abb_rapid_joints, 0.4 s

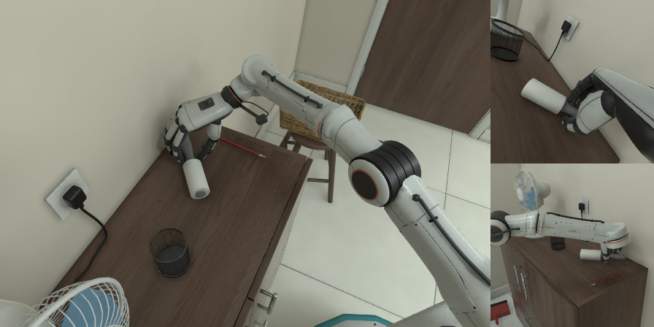R joints -12 68 35 -97 -89 116, 762 367 35, -7 31 -95, 4 95 31, 40, tips 21 34 176, 30 95 178, 6 96 178, -18 96 173, -39 100 155. Torso joints 460. Camera 149 459 797, 56 -24 -80, -35 -93 3
MoveAbsJ [-12.2,68.0,35.1,-96.8,-88.6,116.2], vmax, fine, tool0;
g_MoveTo 40.0;
Set_thumb [21.2,34.2,176.5];
Set_index [29.9,95.2,178.0];
Set_middle [5.6,95.8,178.0];
Set_ring [-17.7,96.4,172.9];
Set_little [-38.9,99.8,155.3];
Set_torso [460.3];

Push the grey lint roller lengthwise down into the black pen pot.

MoveAbsJ [-12.2,68.0,35.2,-96.8,-88.6,116.1], vmax, fine, tool0;
g_MoveTo 22.9;
Set_thumb [21.4,44.7,176.3];
Set_index [29.9,84.3,177.7];
Set_middle [5.6,84.9,177.8];
Set_ring [-17.7,84.9,172.9];
Set_little [-38.9,89.0,155.3];
